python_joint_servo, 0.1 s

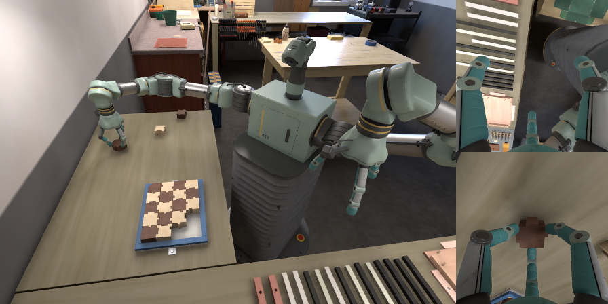R joints 93 67 -81 68 -137 126 -21, 489 -566 45, 0 0 -100, -92 39 0, 47, tips 0 -32 147, 28 17 147, -26 15 147. L joints 151 57 -107 110 -105 145 -91, 318 310 291, 0 0 -100, 0 -100 0, 142, tips 0 82 147, 71 -41 147, -71 -41 147. Torso joints 253. Base. Camera 802 347 703, -58 -49 -64, -66 75 3
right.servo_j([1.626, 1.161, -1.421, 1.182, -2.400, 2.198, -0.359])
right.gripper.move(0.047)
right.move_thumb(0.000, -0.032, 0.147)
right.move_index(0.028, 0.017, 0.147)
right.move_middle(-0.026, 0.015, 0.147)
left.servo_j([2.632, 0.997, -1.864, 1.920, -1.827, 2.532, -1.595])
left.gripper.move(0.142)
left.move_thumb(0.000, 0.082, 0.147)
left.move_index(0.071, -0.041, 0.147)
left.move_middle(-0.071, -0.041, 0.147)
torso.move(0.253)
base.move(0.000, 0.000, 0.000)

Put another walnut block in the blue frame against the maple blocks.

right.servo_j([1.716, 1.145, -1.461, 1.202, -2.433, 2.290, -0.399])
right.gripper.move(0.032)
right.move_thumb(0.000, -0.020, 0.143)
right.move_index(0.013, 0.007, 0.141)
right.move_middle(-0.012, 0.007, 0.141)
